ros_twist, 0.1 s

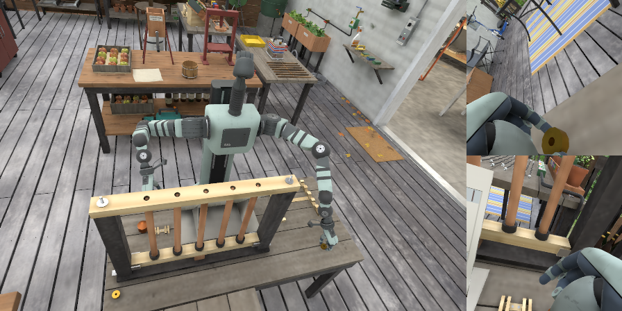R 301 -398 823, 21 45 -87, 91 -42 0, 28, tips 13 11 105, 13 67 105, 5 36 62, -8 34 55. L 634 377 700, 0 -1 -100, -94 -33 1, 14, tips 12 -21 104, 13 -57 105, 5 -38 53, -8 -35 48. Base. Camera 1052 -386 1814, -67 29 -68, 26 95 15

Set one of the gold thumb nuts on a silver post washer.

right_twist: {linear: {x: 0.000, y: 0.000, z: 0.000}, angular: {x: 0.00, y: 0.00, z: 0.00}}
right_gripper: {position: 0.028}
right_thumb: {thumb_x: 0.000, thumb_y: 0.000, thumb_z: 0.000}
right_index: {index_x: 0.000, index_y: 0.000, index_z: 0.000}
right_middle: {middle_x: 0.000, middle_y: 0.000, middle_z: 0.000}
right_ring: {ring_x: 0.000, ring_y: 0.000, ring_z: 0.000}
left_twist: {linear: {x: -0.042, y: -0.081, z: 0.226}, angular: {x: -0.06, y: 0.09, z: -0.25}}
left_gripper: {position: 0.000}
left_thumb: {thumb_x: 0.012, thumb_y: -0.002, thumb_z: 0.006}
left_index: {index_x: 0.000, index_y: 0.000, index_z: 0.000}
left_middle: {middle_x: 0.000, middle_y: 0.000, middle_z: 0.000}
left_ring: {ring_x: 0.000, ring_y: 0.000, ring_z: 0.000}
cmd_vel: {linear: {x: 0.000, y: 0.000}, angular: {z: 0.00}}
